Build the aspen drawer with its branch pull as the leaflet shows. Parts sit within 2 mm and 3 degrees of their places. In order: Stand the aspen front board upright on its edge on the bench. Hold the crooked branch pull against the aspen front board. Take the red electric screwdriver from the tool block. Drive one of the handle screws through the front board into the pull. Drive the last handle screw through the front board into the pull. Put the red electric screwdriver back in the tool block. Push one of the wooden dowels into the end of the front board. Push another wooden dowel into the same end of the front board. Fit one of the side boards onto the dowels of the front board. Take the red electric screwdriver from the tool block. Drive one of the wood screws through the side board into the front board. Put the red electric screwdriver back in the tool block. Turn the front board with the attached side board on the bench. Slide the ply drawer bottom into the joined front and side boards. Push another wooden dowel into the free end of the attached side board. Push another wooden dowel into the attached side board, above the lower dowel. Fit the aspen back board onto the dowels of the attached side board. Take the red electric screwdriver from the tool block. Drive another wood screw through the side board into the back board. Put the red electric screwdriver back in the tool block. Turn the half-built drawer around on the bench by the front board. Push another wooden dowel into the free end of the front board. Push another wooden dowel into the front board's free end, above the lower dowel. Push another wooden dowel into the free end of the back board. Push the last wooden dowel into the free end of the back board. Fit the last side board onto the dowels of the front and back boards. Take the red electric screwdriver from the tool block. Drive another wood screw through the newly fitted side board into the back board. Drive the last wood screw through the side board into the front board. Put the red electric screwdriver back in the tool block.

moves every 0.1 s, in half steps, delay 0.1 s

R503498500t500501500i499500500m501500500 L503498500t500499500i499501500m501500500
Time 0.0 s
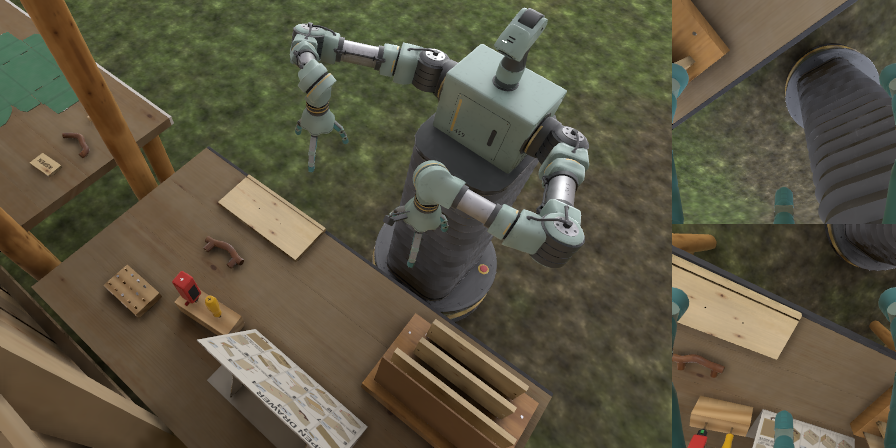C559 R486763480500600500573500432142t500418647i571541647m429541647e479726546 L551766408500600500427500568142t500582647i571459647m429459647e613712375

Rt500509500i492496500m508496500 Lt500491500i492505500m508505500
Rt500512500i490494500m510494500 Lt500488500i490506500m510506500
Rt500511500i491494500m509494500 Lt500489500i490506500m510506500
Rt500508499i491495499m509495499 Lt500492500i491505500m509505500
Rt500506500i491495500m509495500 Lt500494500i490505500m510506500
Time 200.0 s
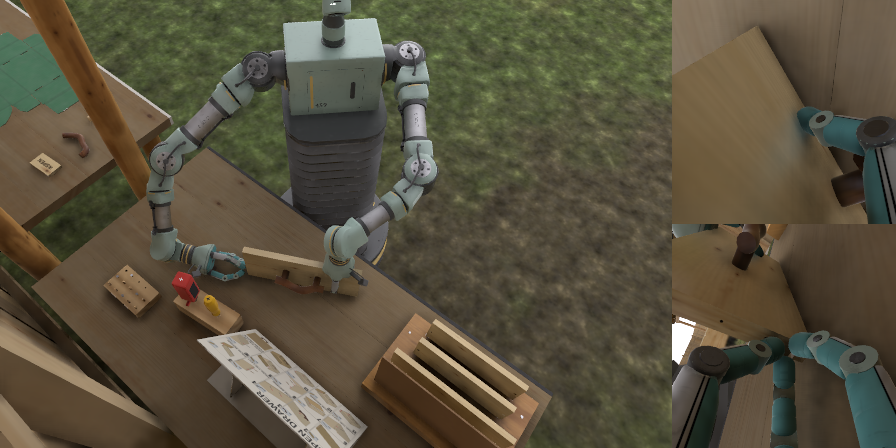C559 R426832416597516481485599502005t500493644i511506647m490506647e376772475 L500826403498600499480499402011t500519645i504491640m495491641e554754448

R504510502t500505500i495497500m505497500
R502510504t500502499i498499499m502499499
R502510504t500513492i484491489m515491489
R502510504t500528479i468481469m532481469
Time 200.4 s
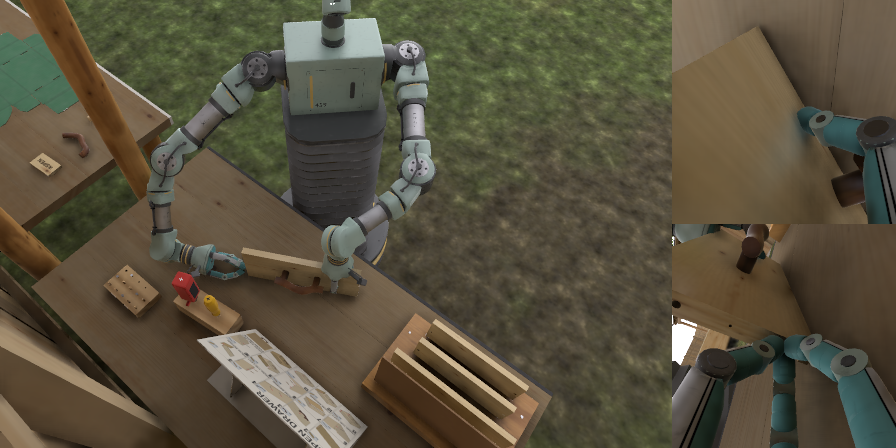C559 R426832415597515481486599502001t500492648i507504648m493504648e377773474 L500826403499600499481499402011t500519645i504491640m495491641e553754448

Rt500540463i458476445m542476445
R497510506t500542459i458477440m543477440
R495512506i458478441
R491512507i458478442
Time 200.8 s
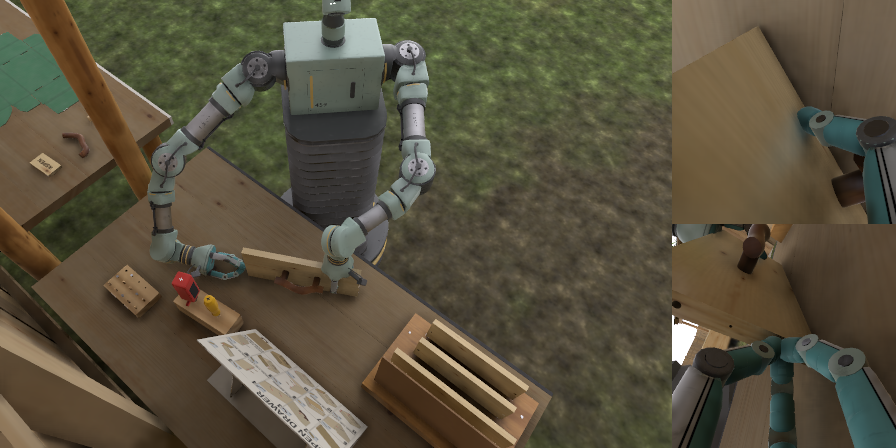C559 R426832415597514481486599502000t500492647i504500644m495501645e377773474 L500826403499600499481499402011t500519645i504491640m495491641e553754448

R483512508
R477510510m542478441
R471510511t500542461i459479444m542479443
R477502506i458478443
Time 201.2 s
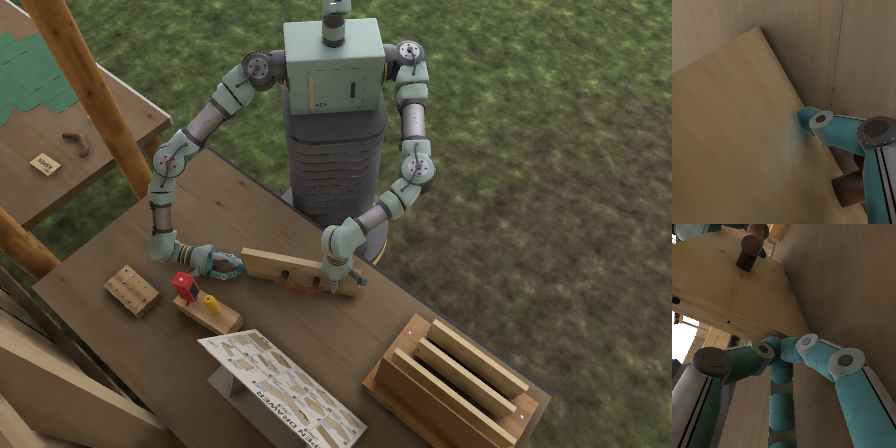C559 R425833416597514481486599502000t500493646i505500644m496501644e378774474 L500826403499600499481499402011t500519645i504491640m495491641e553754448

R483500506t500541461m542478442
hold
hold
hold
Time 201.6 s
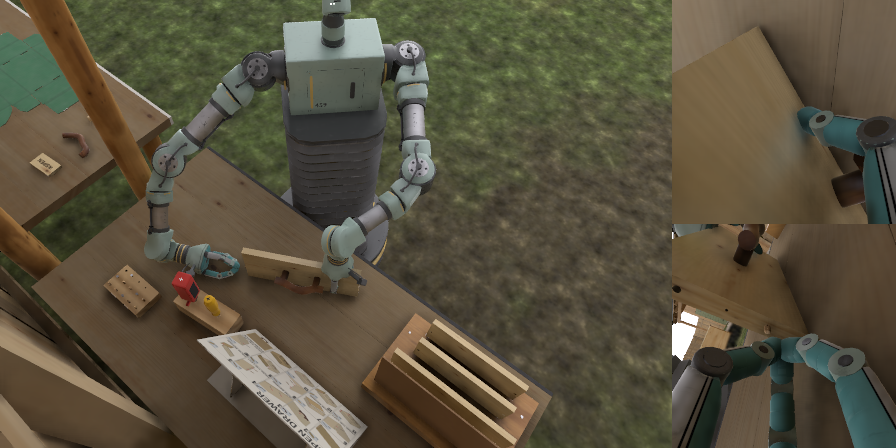C559 R421834417597515481485599502000t500493646i505500644m496501644e377774475 L500826403499600499481499402011t500519645i504491640m495491641e553754448

Rt500539463i460479446m540478445
Rt500535470i463480456m537480455
R502498500t500532473i466482461m534481460
R500492500t500523481i475486473m526486473
R498482500500502498500t500505494i494497493m505497493
R492462497497506492500t500490500i511506502m489506502
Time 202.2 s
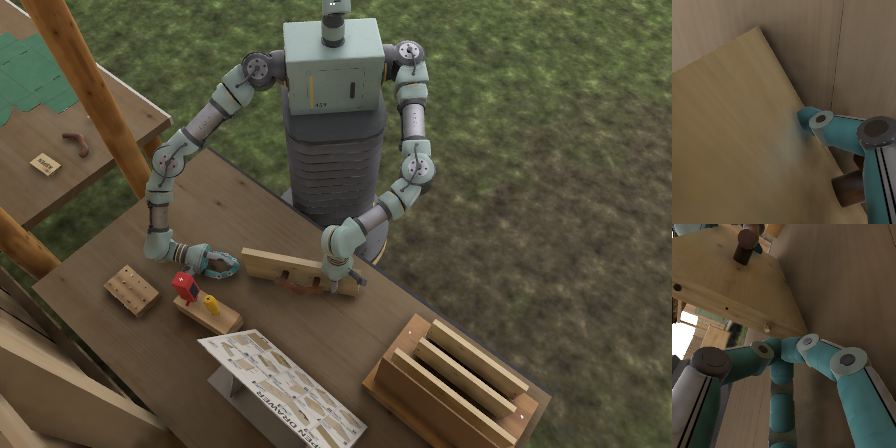C559 R421834417597515481485599502000t500492645i505501643m495501643e377774475 L500826403499600499481499402011t500519645i504491640m495491641e553754448

R486440495494514483500t500488502i513507504m486507504
R479418490489526471500t500490502m488506504
R469402485484536460500t500496501i506504502m494504502
R462392482481546452500
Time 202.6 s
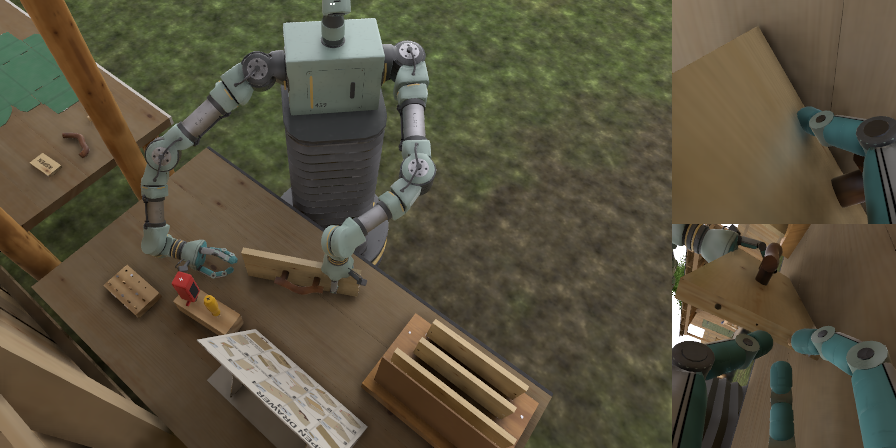C559 R419825416596506474494600500021t500481646i517507646m483507646e373771478 L500826403499600499481499402011t500519645i504491640m495491641e554754448

R454388481479550446500t500501500i499501500m501501500
R446386481480552442500t500501500m502500500
R437388482480552440500t500502500i498500500
R431390485480552440500
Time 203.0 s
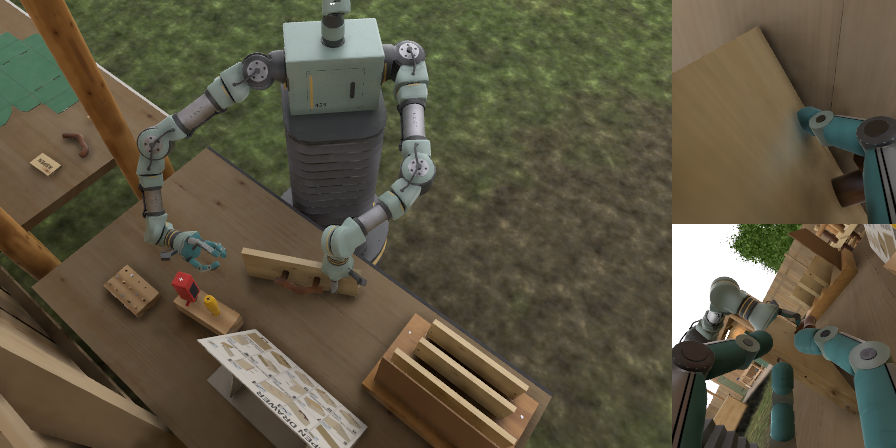C559 R412808412585477452519597488021t500482646i517508646m484508646e367769487 L500826403499600499481499402011t500519645i504491640m495491641e554754448

R425392489480552440500m501500500
R418394492482552440500i499500500m501500500
R410396493482552440500
R404402499482552438500m501500500
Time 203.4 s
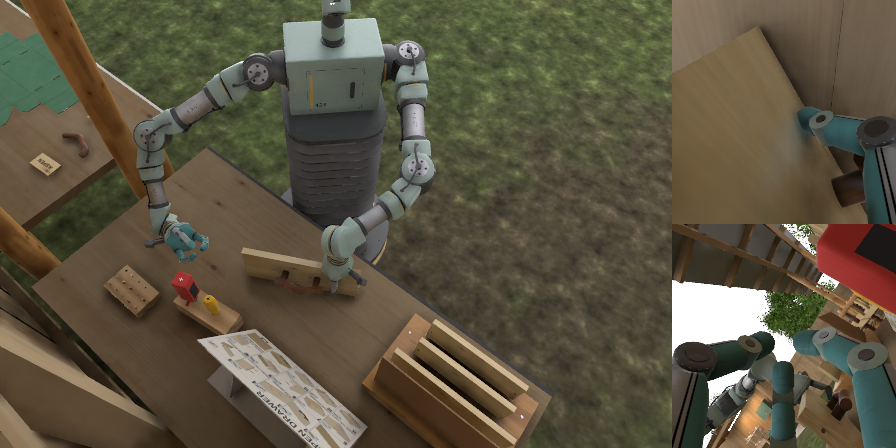C559 R400791410558449436542586470018t500483646i515508646m485508646e364768494 L500826403499600499481499402011t500519645i504491640m495491641e554754448

R397408502482550438500t500501500i499500500m501500500
R393416508482550436500
R388422513482548436500e492496519
R386432519482548436500e492494517
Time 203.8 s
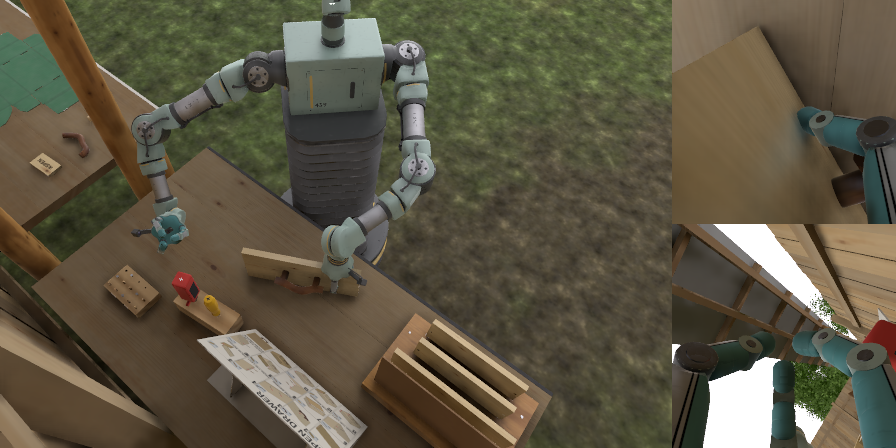C559 R383776410521430431556566450017t500484646i514508646m486508646e362768499 L500826403499600499481499402011t500519645i504491640m495491641e553754448

R383440523482548436500
R383454529484546434500
R384466533484546434500
R386480537484544432500
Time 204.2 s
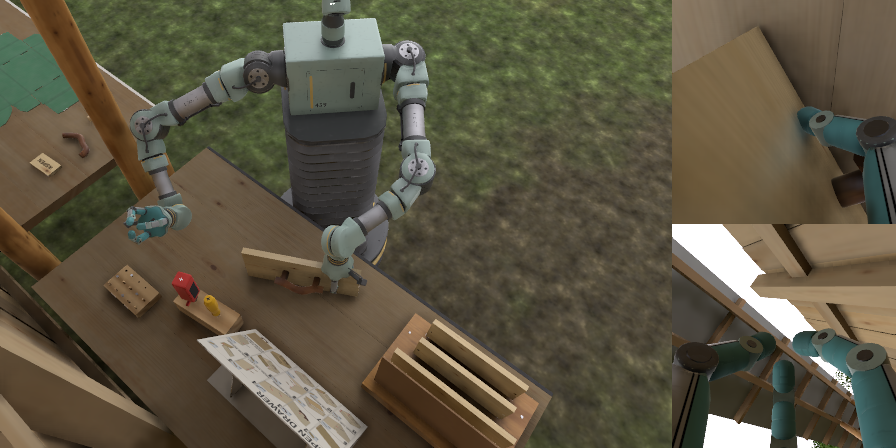C559 R364767414481424438560541432016t500484646i514508646m486508646e360767501 L500826403499600499481499402011t500519645i504491640m495491641e553754448

R390490540484542432500
R396504540485542430500
R402516541485540430500
R410530539485538428500
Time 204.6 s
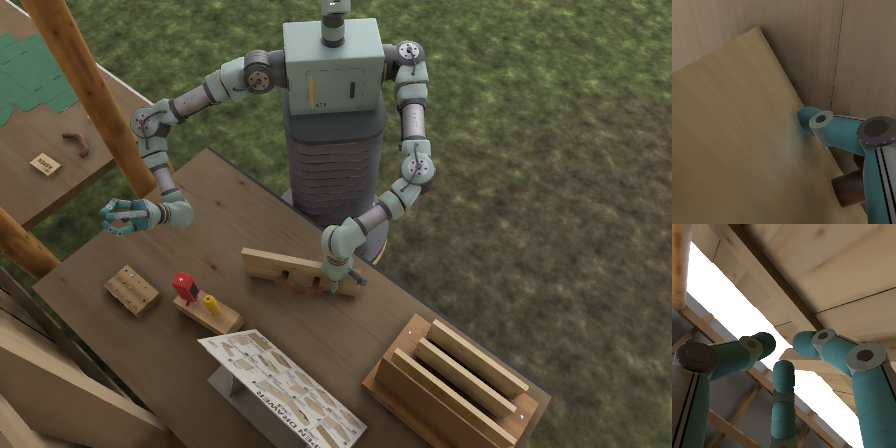C559 R347766420443433452553515417016t500484646i514508646m486508646e360768504 L500826403499600499481499402011t500519645i504491640m495491641e553754448

R418538536487538428500e512528505
R429548531487536426500e514532499
R439554526487536426500e519536494
R450562519489534427500
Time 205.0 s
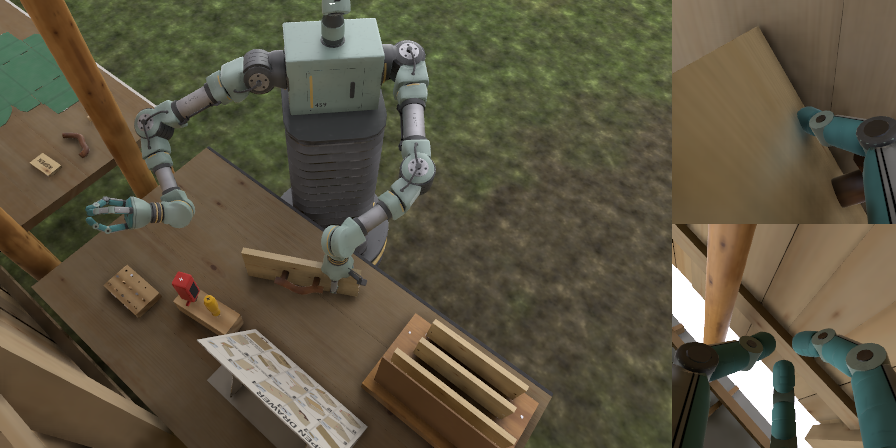C559 R333773426415457469537492408016t500484646i514508646m486508646e361772505 L500826403499600499481499402011t500519645i504491640m495491641e553754448

R461568512489532427500
R472570503489530425500
R482574496489530425500
R493574489489528425500
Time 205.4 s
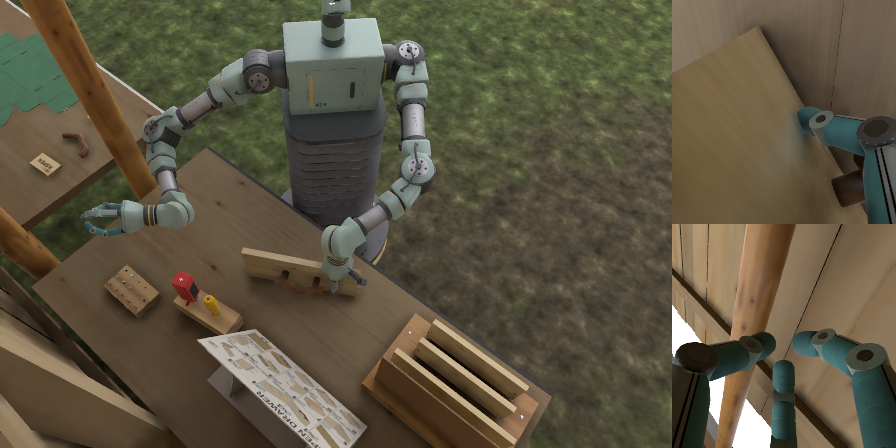C559 R326784428401492487515476404016t500484646i514508646m486508646e365778504 L500826403499600499481499402011t500519645i504491640m495491641e553754448

R504576480489528425500e550546443
R515576471489526425500
R524574462487526424500
R533572453487524422500
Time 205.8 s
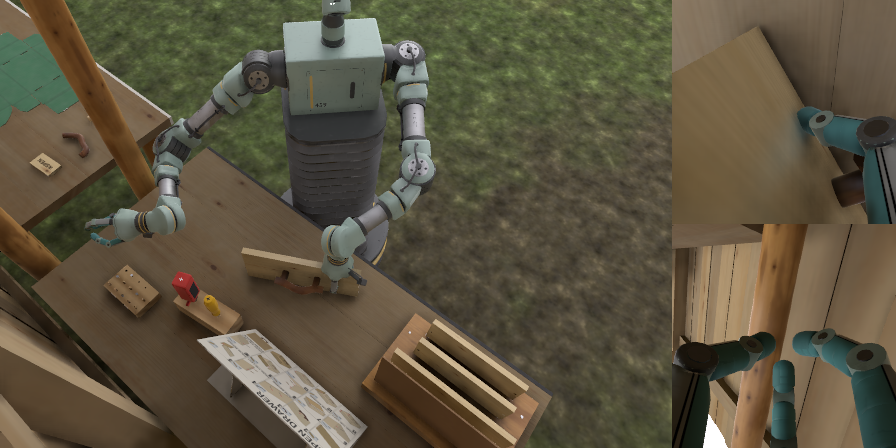C559 R326796426404529501490469405016t500484646i514508646m486508646e372786496 L500826403499600499481499402011t500519645i504491640m495491641e553754448

R541568446485524422500
R548564438485522424500
R557562431483522424500
R562556424483522424500e554460401
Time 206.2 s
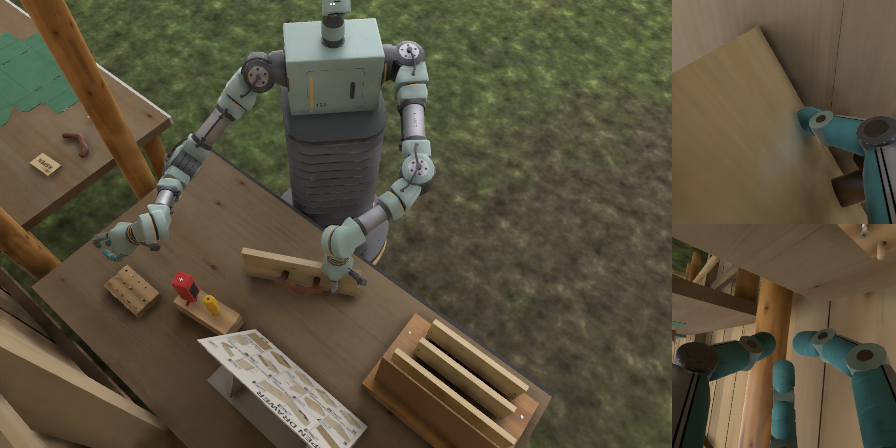C559 R332808418424564508466471410016t500484646i514508646m486508646e382789483 L500826403499600499481499402011t500519645i504491640m495491641e554754448

R568552418481522424500
R573546411479522426500
R575542407479522428500
R571532410478520434500
